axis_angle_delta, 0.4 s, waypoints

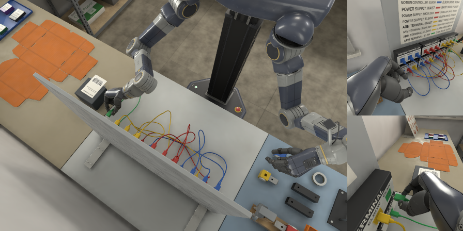R 570 -272 180, 58 -2 -81, -4 -100 0, 3, tips 16 34 124, 16 59 125, 6 45 63, -10 43 56, -22 42 51. L 422 360 271, -3 -61 -79, -95 25 -16, 11, tips 15 -28 124, 15 -65 125, 7 -43 74, -10 -40 66, -21 -39 59. Base. Camera 738 181 1056, -31 -23 -92, -54 84 -3

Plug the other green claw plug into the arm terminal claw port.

right position: 0.1 -0.1 0.0; rotation: 0.17 -0.44 0.88 0.2; gripper: 0.0; thumb: 0.2 1.7 -0.6; index: 0.2 -1.5 -0.6; ring: 0.1 -0.1 0.1; little: 0.0 0.0 0.0
left position: 0.0 0.0 0.0; rotation: 0.42 -0.18 0.89 0.1; gripper: 1.1; thumb: 0.0 0.0 0.0; index: 0.1 0.1 0.0; middle: 0.0 0.0 -0.1; ring: 0.0 0.0 0.0; little: -0.1 0.0 0.0
base: 0.0 0.0 0.0
